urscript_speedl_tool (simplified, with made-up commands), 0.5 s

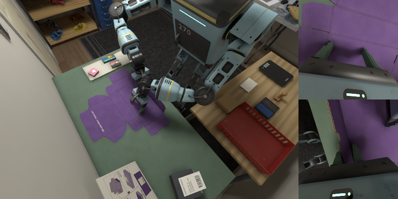R -6 824 563, 20 94 -28, -82 0 -58, 25. L -53 839 413, -29 94 -21, -59 0 81, 90. Base. Camera 857, 4 87 48, 100 -4 0

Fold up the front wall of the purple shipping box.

right: speedl(in_tool([0.004, 0.051, -0.059, 0.00, -0.01, -0.03]), a=5)
right: rq_move(186)
left: speedl(in_tool([-0.001, 0.000, 0.004, 0.00, 0.00, 0.00]), a=5)
left: rq_move(46)
set_base([0.000, 0.000, 0.000])
